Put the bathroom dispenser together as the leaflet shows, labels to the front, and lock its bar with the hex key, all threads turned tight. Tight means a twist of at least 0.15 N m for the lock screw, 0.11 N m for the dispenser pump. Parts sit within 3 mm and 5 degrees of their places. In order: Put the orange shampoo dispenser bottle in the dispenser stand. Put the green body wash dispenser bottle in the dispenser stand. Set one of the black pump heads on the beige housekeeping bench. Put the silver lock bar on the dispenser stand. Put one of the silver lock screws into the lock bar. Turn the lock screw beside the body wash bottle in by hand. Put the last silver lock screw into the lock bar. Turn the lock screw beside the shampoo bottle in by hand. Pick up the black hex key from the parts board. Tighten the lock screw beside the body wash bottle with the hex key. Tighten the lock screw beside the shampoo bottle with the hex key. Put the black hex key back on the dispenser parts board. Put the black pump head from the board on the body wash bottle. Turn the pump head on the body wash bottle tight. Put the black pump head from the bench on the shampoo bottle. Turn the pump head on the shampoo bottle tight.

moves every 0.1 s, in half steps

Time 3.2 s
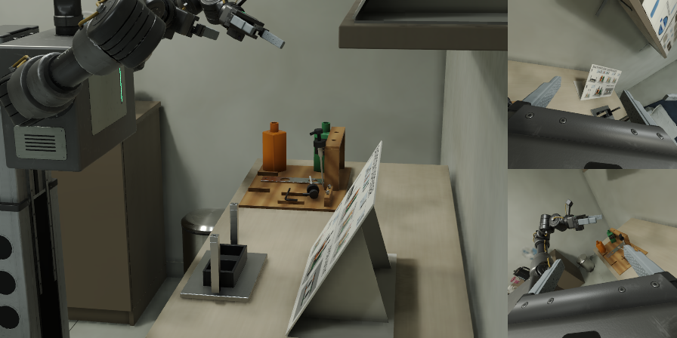C516 R463558715541529586582530451110e445545594 L504574770562529427438461432110e431569874

hold
R500496500 L500496500
R500486500e500486500 L500486500e500486500
R500472500e500472500 L500472500e500474500
R498460499e500460500 L498460499e500460500
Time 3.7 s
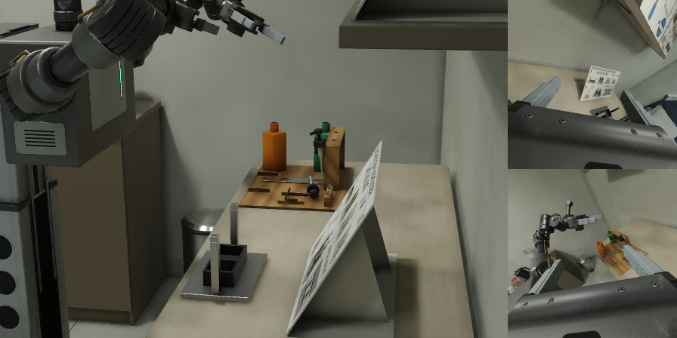C516 R463554715541529586582531451110e444542594 L504570771562529427438461432110e430566874

R498450499e498454499 L498450499e498450499
R498446499e498450499 L498446499e496444499
R500448500e498450499 L500448500e498446499
R500454500e500454500 L500454500e500452500
R500452500e500454500 L500452500e500452500
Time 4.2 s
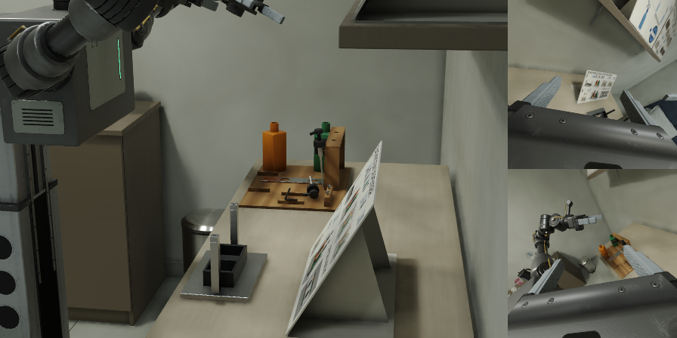C516 R463541715541529586582531451110e444530594 L503557771562529427438461432110e430553873

R500454500e500454500 L500454500e500452500
R500454500e500454500 L500454500e500454500
R500456500e500456500 L500456500e502456501
R500458500e500458500 L500458500e502460501
R500458500e500458500 L500458500e500458500
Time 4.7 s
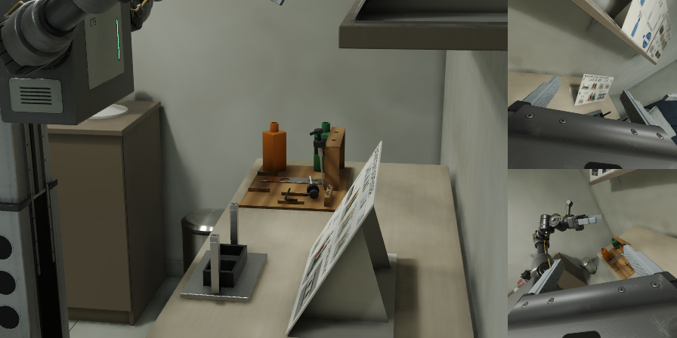C516 R463530715541529586582531451110e444518594 L504545771562529427438461432110e430542873

R500458500e500458500 L500458500e500458500
R500456500e500458500 L500456500e500456500
R498460499e500460500 L498458499e502460501
R498464499e503462499 L498464499e504466501
R500478500e504470499 L501478498e506480502
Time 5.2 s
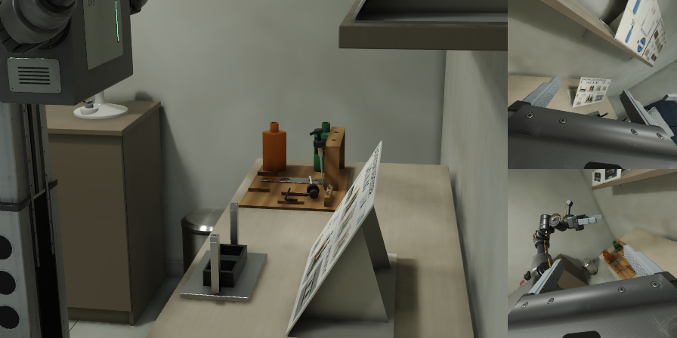C516 R463520715541529586582530451110e444508594 L503535771562529427438461432110e430532874

Re504486499
hold
R500498500
hold
hold
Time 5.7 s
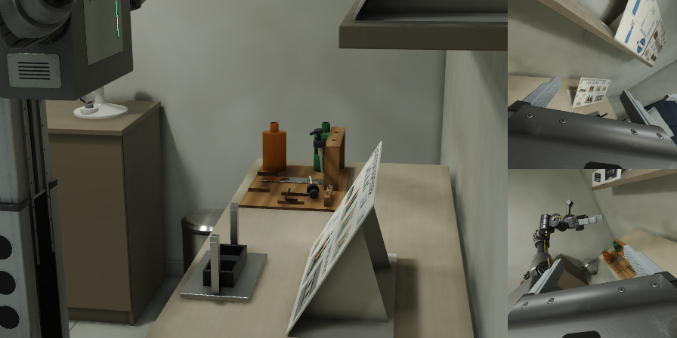C516 R463520715541529586582531451110e445506594 L504535770562529427438461432110e431531874

hold
L503500503
L515508512504498499500
L531524526509496499500
L551542543515494499500
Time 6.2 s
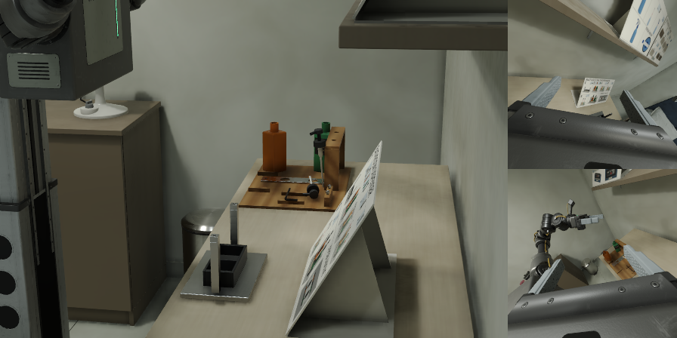C516 R463519715541529586582531451110e445506594 L508538774564532430439464429110e431532874

L568564560523492500500
L579588578532492500500e517530500
L577614595537492502500e517544500
L571644612542494508500e512554502
L556668625546498514500
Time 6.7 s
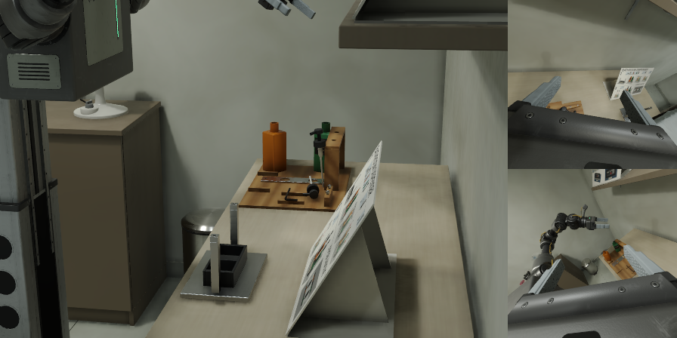C516 R463520715541529586582531451110e444506594 L527566796565553446444486419110e435541874

L530686631548504519500
L503694632547510523500e500550500
L473700631545514528500e496550499
L446692625542518532500e487544500
L424678613536520532500
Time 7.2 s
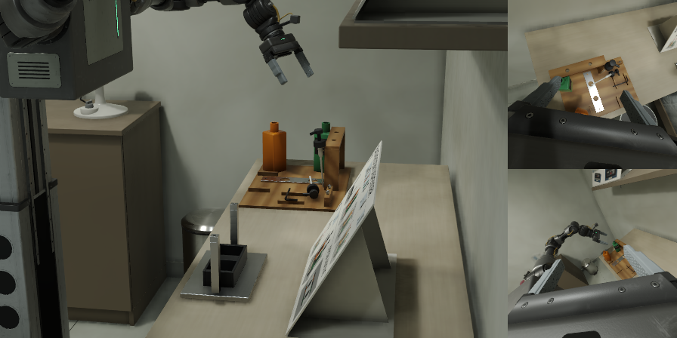C516 R463520715541529586582531451110e445506594 L523615829545582465435503424110e434555874

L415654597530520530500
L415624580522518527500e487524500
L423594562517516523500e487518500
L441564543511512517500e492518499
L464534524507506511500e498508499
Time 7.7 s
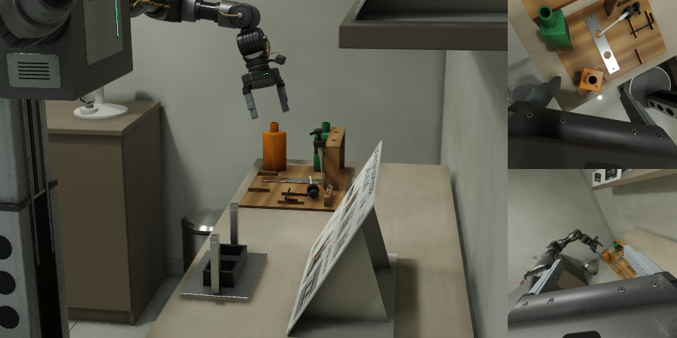C516 R463519715541529586582531451110e445506594 L505641846524593473424501435110e430562874

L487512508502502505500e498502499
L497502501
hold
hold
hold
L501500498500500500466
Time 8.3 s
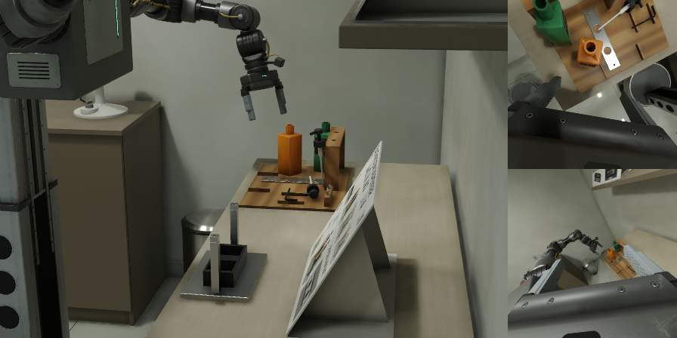C516 R463519715541529586582531451110e445506594 L504642846522594474424500435110e430563874

L511500493500498500500
L524500485500496500500
R501500498 L538498477500494500500
L546500472500494500500
L544500471500494500500
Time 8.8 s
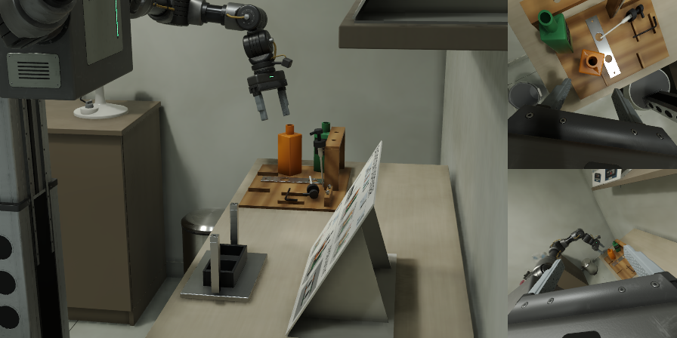C516 R463519715541529586582530451110e445506594 L510642842523594475426500432076e436567871

L536500476500496500500e531526483
L522500486e520506492
L508500494501498498500
hold
L497498501
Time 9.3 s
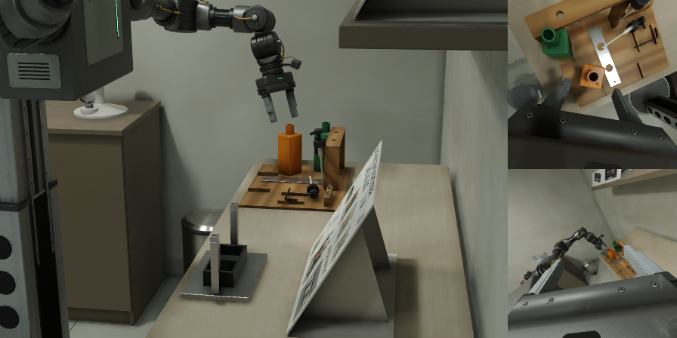C516 R463519715541529586582531451110e444506594 L515642839524594475428500431076e440570869

hold
L500502500
L503508499
L504516495
L507526492
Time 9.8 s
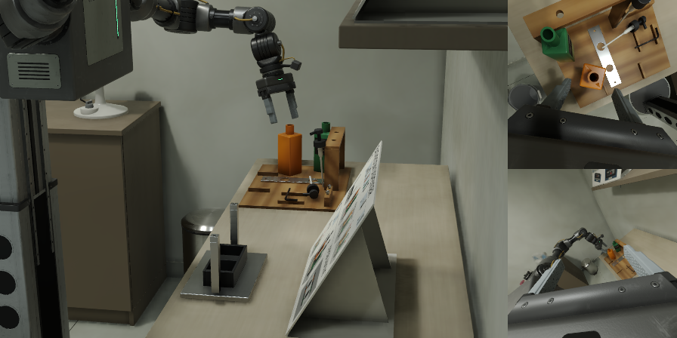C516 R463519715541529586582531451110e444506594 L516644839524594475428500431076e441571869

L510540491
L513552488499502502500
L515556486
L516556484
L512552485
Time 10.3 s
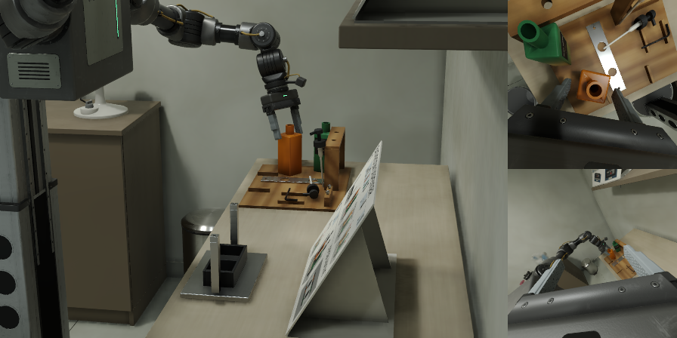C516 R463519715541529586582531451110e444506594 L519656836523594475427499432076e445580864

L510542489
L507530492
L504518495
hold
L500502500
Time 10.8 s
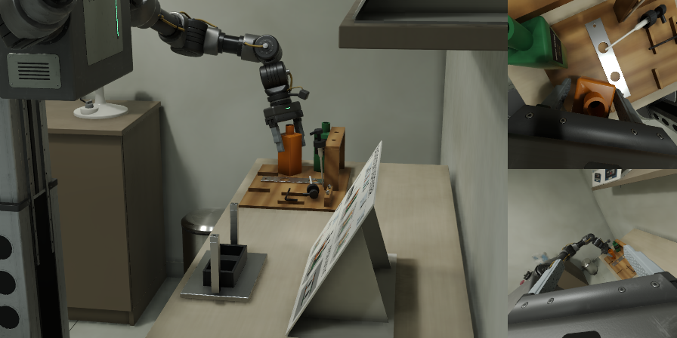C516 R463519715541529586582531451110e444506594 L521663834523594475427500431076e446585861

hold
hold
L500500500501500498460
L500500500501500498460
L500500500500500500460
L500498500500500500460
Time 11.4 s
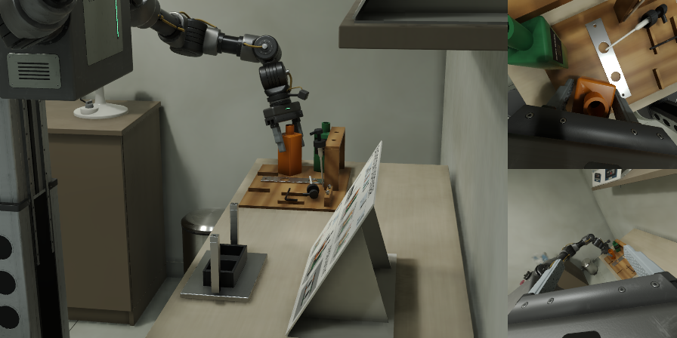C516 R463519715541529586582531451110e444506594 L521663834524594475427500431059e446585861

L500500500500500500460
L500500500500500500490
L500500500500500500490
L498500499500500500490
hold
hold
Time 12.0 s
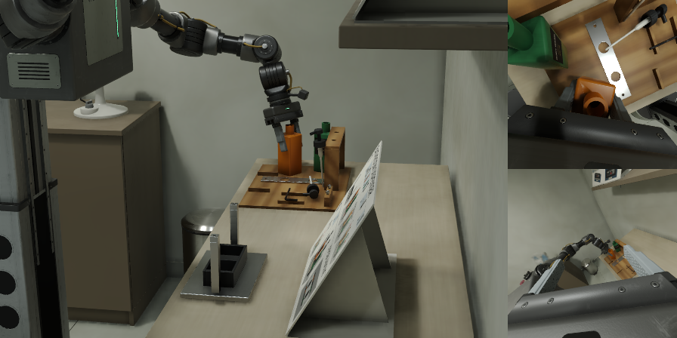C516 R463519715541529586582531451110e444506594 L521663834524594475427500431051e446585861

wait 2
R507510492497504501460 L500486500
R516524484492508504460e487488493 L501472498
R528546469487514508460e451456483 L497454490501498503500
R536560458483518511460e424430482 L490444482501496503500
R544576441480524514460e419422491 L481442464501492504500e504466514
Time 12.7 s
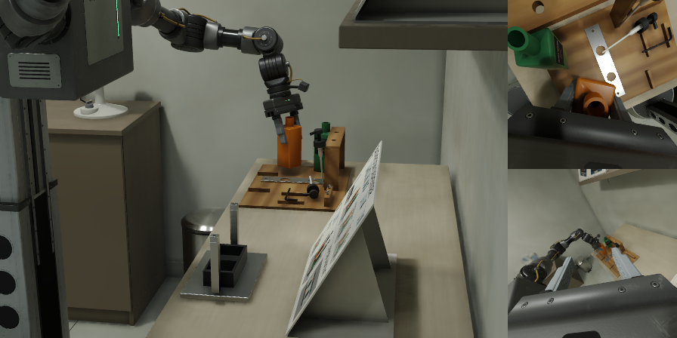C516 R468528710546538580575530442070e436498592 L520655832523594476428500430051e446581863

R550590429475528517460e446444502 L470450441501486509500e511460510
R556602418472532520500e480474508 L466464416502480511500e527468501
R559610410471534522500e506494508 L465480393504476514500e545482486
R558610406472536524500e516502510 L469490377505472515500e567496466
R551608403474536525500e521506512 L477494371506470513500e586504447
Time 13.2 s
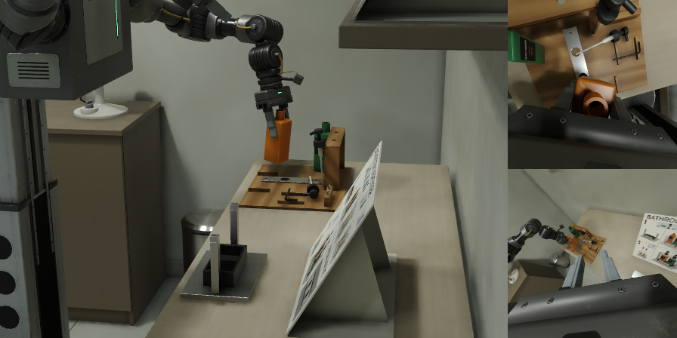C516 R481553689556562555551526418030e431492592 L512647810518597483442496418051e454575861

R541608400474538527500 L487494368507468511500e604506428
R534608397474538527500 L497494368507468509500e616496411
R530604396476536526500e535534504 L509494378508470507500e617478403
R526604395478536526500 L518494394507472505500e605466401
R521604393479536529500 L519494416506478502500e580464416
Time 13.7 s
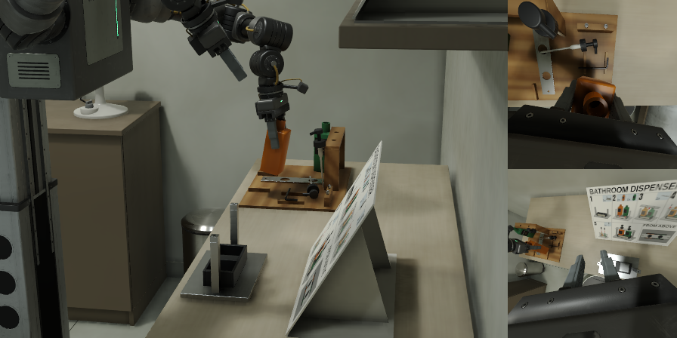C516 R490580663551583522517516403030e438499593 L511646779515599493466499406051e481572839

R514602395479536529500 L513496443504486501500e553470440
R507594401482534528500 L506498470502492501500e529480466
R501584411483532524500 L501498490
R501564430487526519500
R500546451491518514500
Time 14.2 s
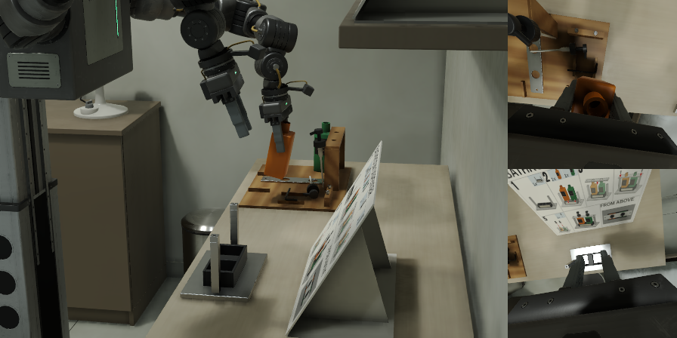C516 R492603639534594498487502401030e445508593 L513645771515599496473500404051e488568830

R499524472495510507500
hold
L498500499
R499500502
hold
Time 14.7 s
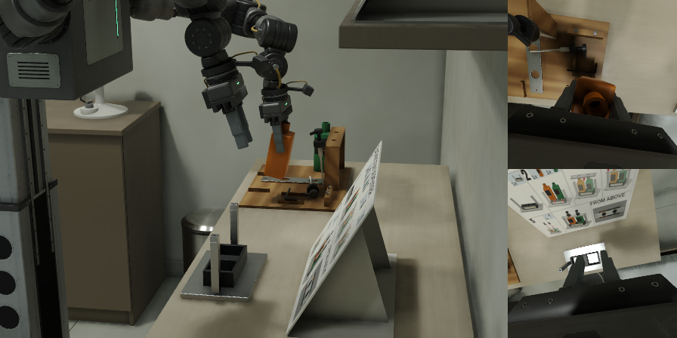C516 R492606636531595495483500401030e446510593 L513646771515599496473500404051e488568830

B500500499
B500500492
B500500477
R497498497 L499498497 B500500460
B500500446
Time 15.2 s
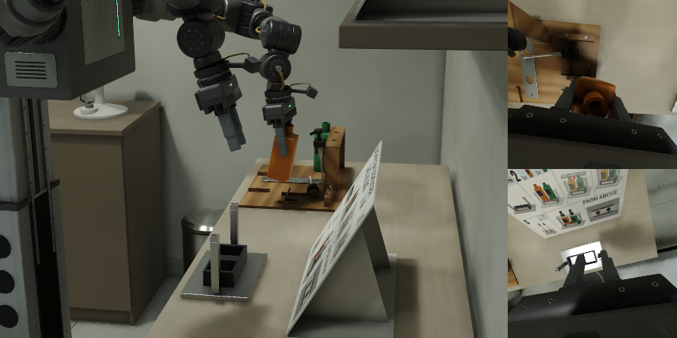C516 R487606630530595493477500403030e438510589 L516646763515599495467500406051e494568824

R496500492 L500498494 B500500435
B500500429
B500500426
L498498499 B500500429
B500500434
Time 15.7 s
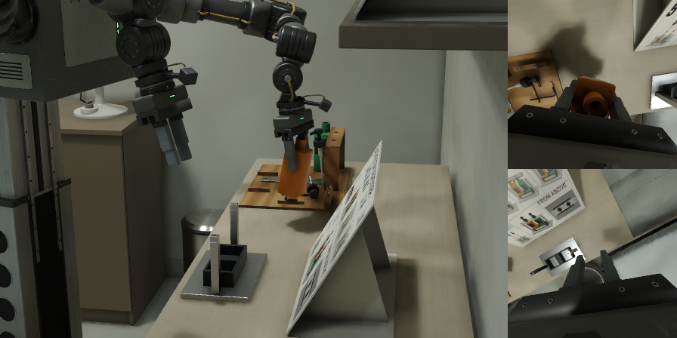C516 R460606605528595486454500411030e403510578 L522646727513599492445500417051e516568792

B500500446
L501500503 B500500459
R501500503 B500500476
L502500505
R504500506499500502500 L502500507498500499500
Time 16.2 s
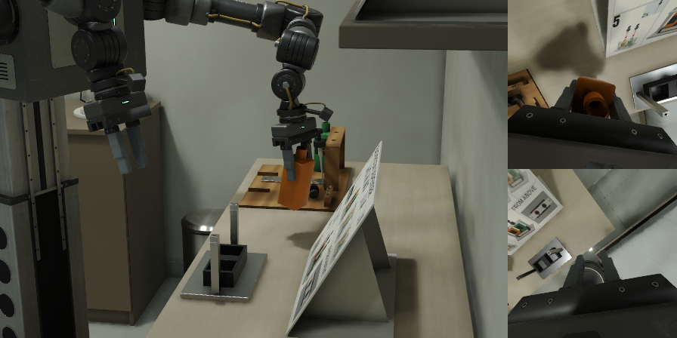C516 R445606596526595482443500418030e385510576 L521645709512599490435501424051e524568774

hold
L499500502
hold
hold
hold
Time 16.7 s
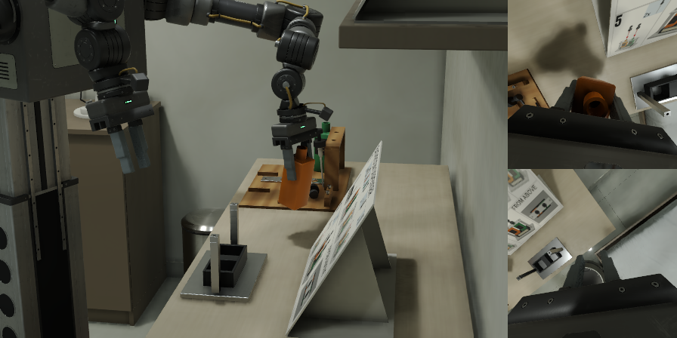C516 R446606596525595482443500418030e386510577 L521646710512599490435500424051e524568775

hold
L496490494500498500500e504488489
L491478482501494498500e510468472
L482458462501488496500e516440442
L470444445503484497500e516420417
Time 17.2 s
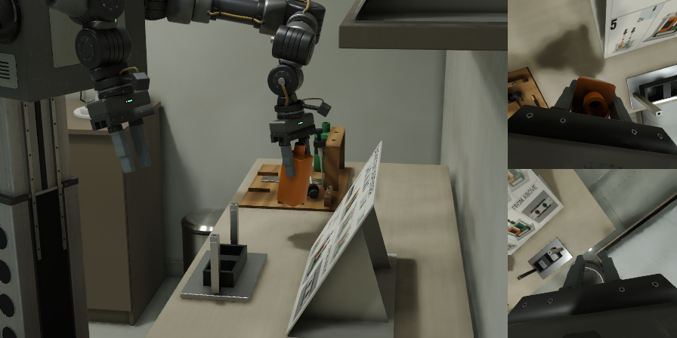C516 R446606597525595482443499418030e386510577 L520641707514599490438501421051e525562769

L459430430503480497500e509398389
Re500502500 L450424419502476494500e496376367
L442430416501472492500e476368356
L436438416500470489500e453370350
L428450415496470488500e429380346
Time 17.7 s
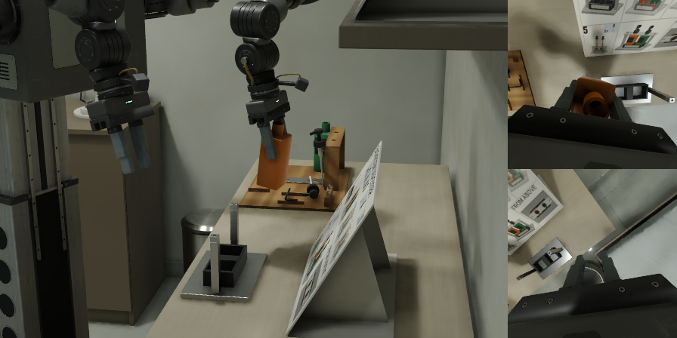C516 R446606597525595482443499418030e386510577 L507624687522597495457505410051e521532736

L422462415494470487500e417406355
L421484422493470489500e413442368
L424508431491474490500e416476384
L442542448492480493500e432518404
L458568464494486494500
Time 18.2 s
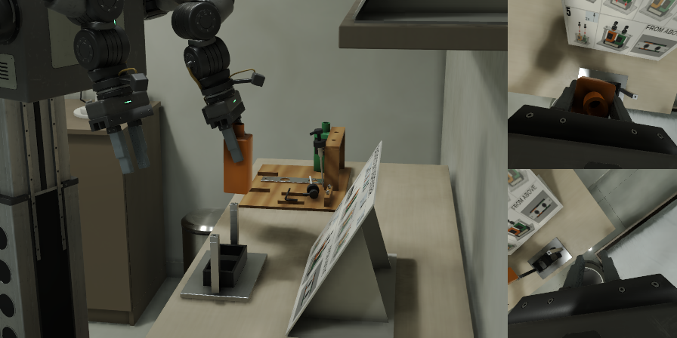C516 R445606596525595482443500418030e386510577 L488623669532594495480502402051e501520704

L473584480495492496500
L488582492496496499500
L496566499
L498542499
L500518500
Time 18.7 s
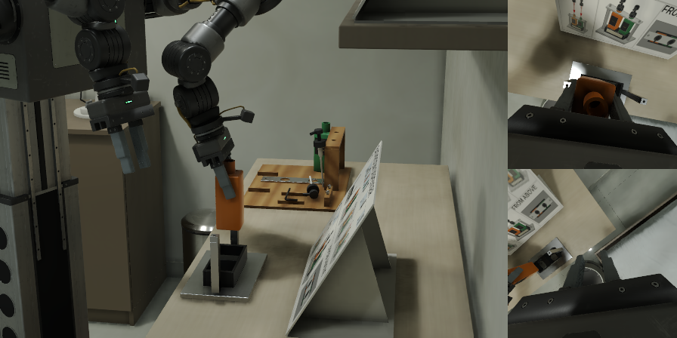C516 R446606597525595482443499418030e386510577 L485641666534594495484500401051e497535696

hold
L500500500
hold
hold
L500504500
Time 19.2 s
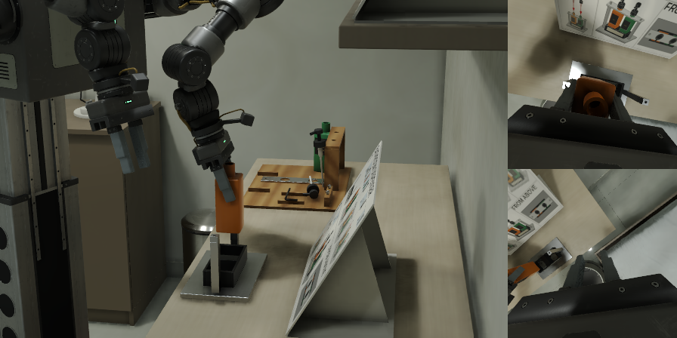C516 R446606597525595482443500418030e386510577 L485642666534594494484500401051e497536696

L498510499
L497522501
L497532501
L498536499
L498534499
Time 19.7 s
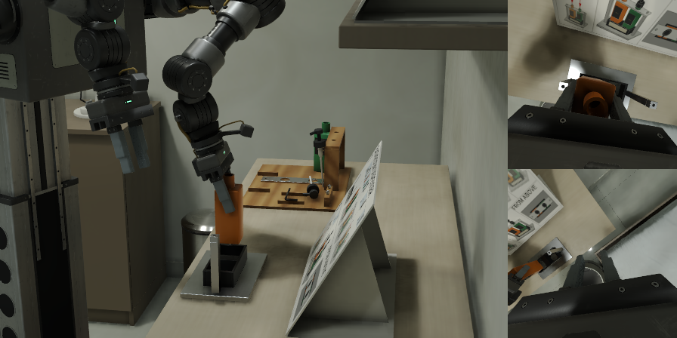C516 R446606597525595482443500418030e386510577 L484649665534594495484500401051e497542695

L498524499
L499514502
L500506500
hold
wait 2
L500502500
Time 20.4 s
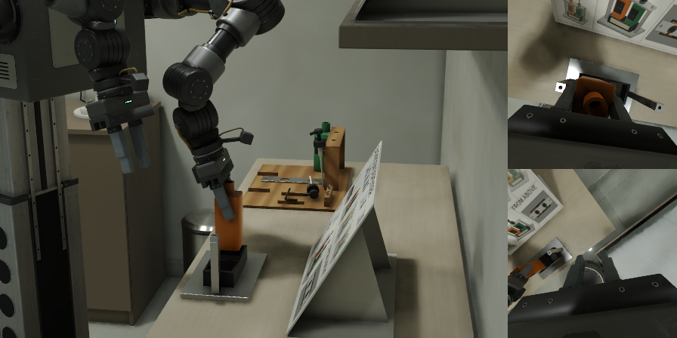C516 R446606597525595482443500418030e386510577 L484652665534594494484500401051e497545695

L500506500501502498500
L499510502
L499512502
L500512500e506522506
L500512500e509528510
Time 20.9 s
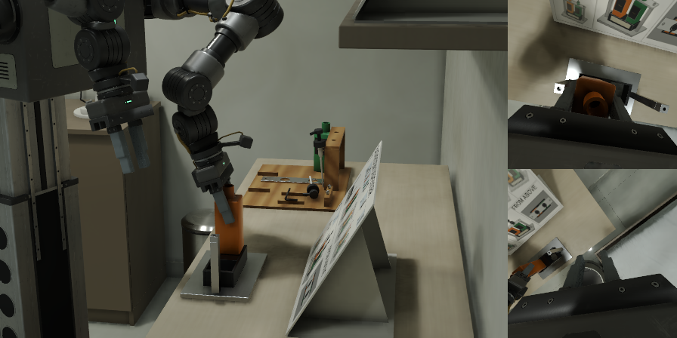C516 R446606597525595482443500418030e386510577 L484654665535594494483501401051e496548695

L502512501
L499512502
L499510502
L499512502
L500512500
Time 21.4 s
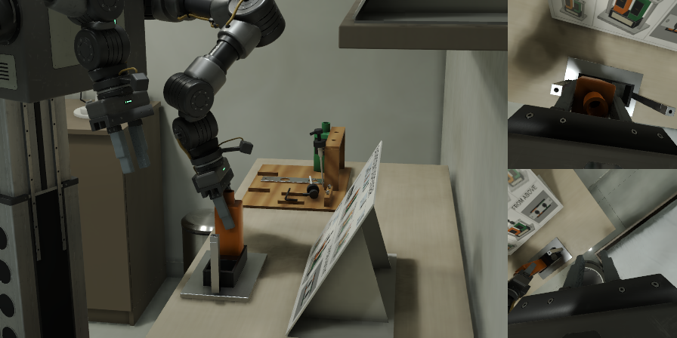C516 R446606597525595482443500418030e386510577 L484657665535594494483500401051e497552696

L500512500
L499512502
L499512502
L499512502
L502512501
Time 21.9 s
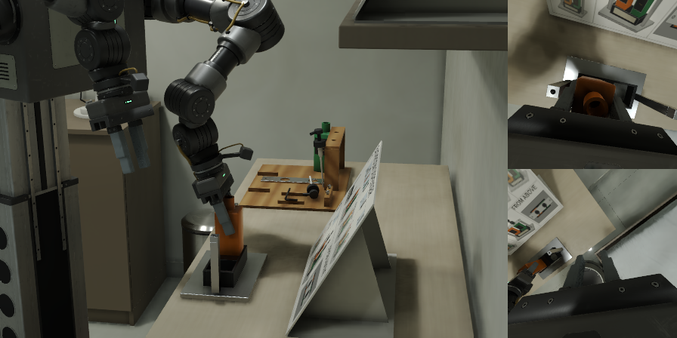C516 R446606597525595482443500418030e386510577 L484660665535594494483500401051e497555696

L502512501
L500512500
L499508502
L500500500
hold
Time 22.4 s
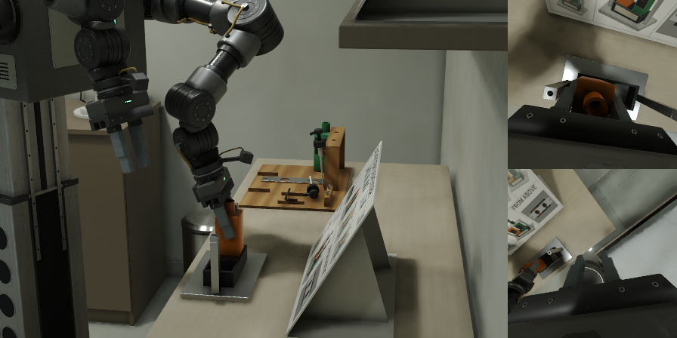C516 R445606597525595482443500418030e386510577 L484662665535594494483500401051e497556696

hold
hold
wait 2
L499500502500500500511
hold
hold
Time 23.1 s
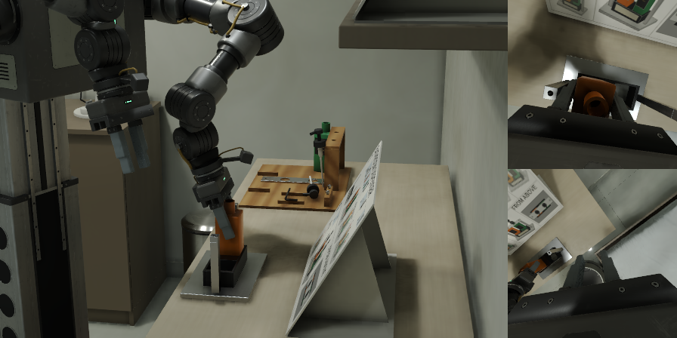C516 R446606597525595482443500418030e386510577 L484662665534594494483500401062e497556696

hold
hold
L497490501
L493478502
L482452504
L471424505
